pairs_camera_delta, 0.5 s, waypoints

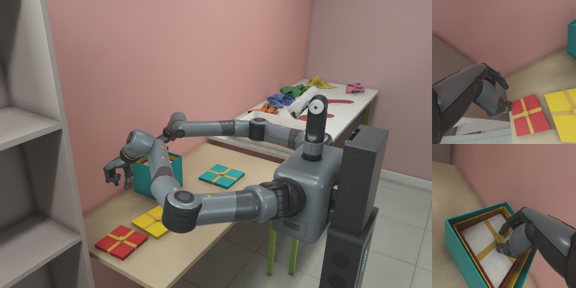R -270 80 1747, 0 91 41, -99 -5 11, 9, tips 17 28 123, 25 64 125, 6 44 69, -13 41 61. L -345 146 1371, 0 91 42, 94 15 -30, 17, tips 16 -23 123, 26 -69 125, 6 -44 74, -13 -40 66. Base. Camera 1698, 1 -91 -42

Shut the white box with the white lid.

R: position x=+0 y=+2 z=+1 rotation rx=-0.1 ry=+0.0 rz=+0.0 grip=+3 thumb thumb_x=+0 thumb_y=-3 thumb_z=+0 index index_x=+0 index_y=+3 index_z=+0 middle middle_x=+0 middle_y=+0 middle_z=+0 ring ring_x=+0 ring_y=+0 ring_z=+0 | L: position x=+0 y=+0 z=+0 grip=+1 thumb thumb_x=+0 thumb_y=+0 thumb_z=+0 index index_x=+0 index_y=+0 index_z=+0 middle middle_x=+0 middle_y=+0 middle_z=+0 ring ring_x=+0 ring_y=+0 ring_z=+0 | base forward=+0 left=+0 turn_left=+0.0
